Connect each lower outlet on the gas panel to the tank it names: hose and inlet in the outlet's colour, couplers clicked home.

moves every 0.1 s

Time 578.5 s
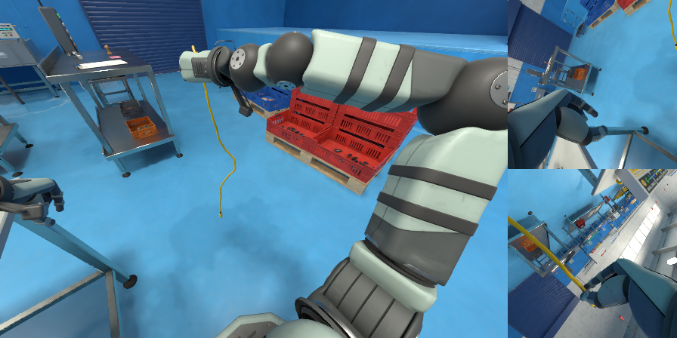C542 R466521367480511597402498480000t510530605i514545606m506538553r491536547e565517301 L397574298480598495528500404011t513477604i513444605m506464563r492466556e460507227 E465541

R500489499e500487502 L500490499e498487502
R500492499e499492501 L500493499e499492501
R500495499 L500496499
hold
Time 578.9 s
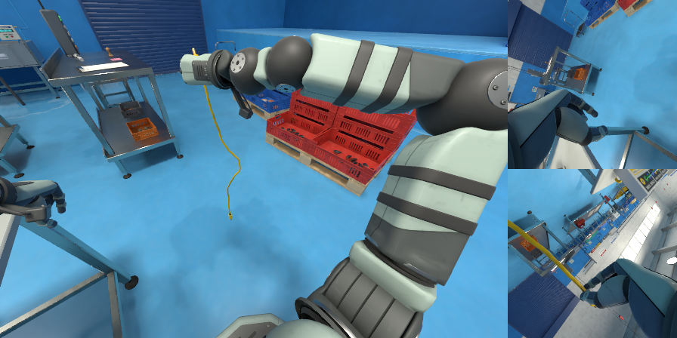C542 R466522367480511597402498480000t510530605i514545606m506538553r491536547e565516301 L397575298480598494528500404011t513477604i513444605m506464563r492466556e459506227 E465541

hold
hold
hold
L500498498
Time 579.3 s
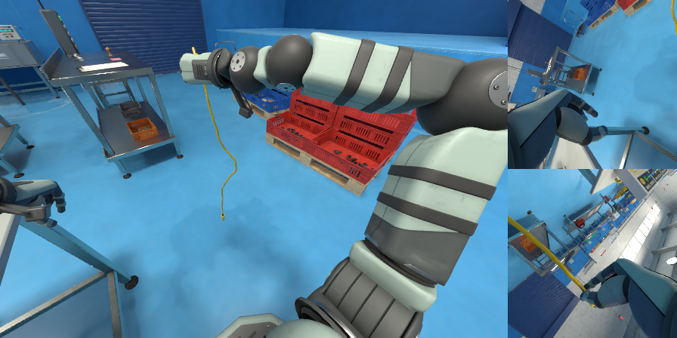C542 R466521367480511597402498480000t510530605i514545606m506538553r491536547e565516301 L397575298480598495528500404011t513477604i513444605m506464563r492466556e460506227 E465541

R500495498e499496501 L500495498e499497501
R500490498e499491501 L500490499e499491501
R500484498e499485501 L500485499e499485502
R500480499e499481501 L500480499e499481501
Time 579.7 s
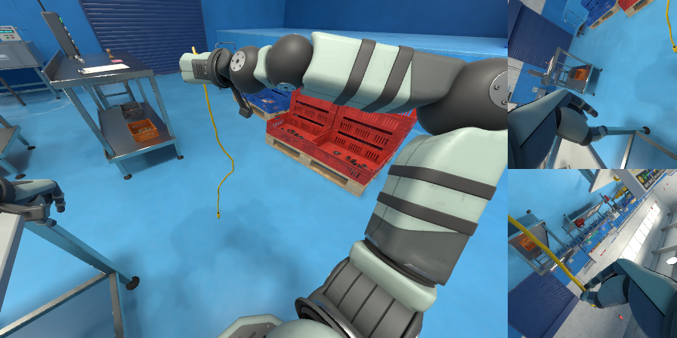C542 R466521367480511597402498480000t510530605i514545606m506538553r491536547e565517301 L397574298480598495528500404011t513477604i513444605m506464563r492466556e460507227 E465541

R500475499e498478500 L500476499e499479500
R500472498e498477499 L500473499e499478499
R500474498e498477499 L500474498e499478500
R499476498e498478500 L500476498e499479500
